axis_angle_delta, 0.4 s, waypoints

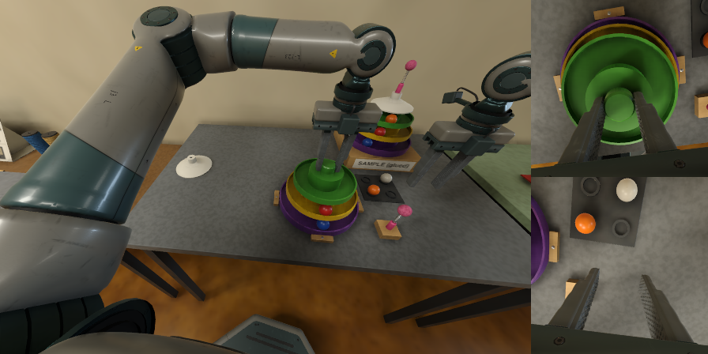R 572 -311 979, 0 0 -100, 16 -99 0, 54. L 535 -48 1011, 1 1 -100, 16 -99 0, 39. Camera 133 21 1325, 70 19 -69, 26 -97 0

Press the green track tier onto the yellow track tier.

right position: 0.1 0.0 -0.1; rotation: -0.65 0.75 -0.11 0.1
left position: -0.1 -0.1 -0.3; rotation: -0.16 0.97 -0.19 0.4; gripper: 3.0
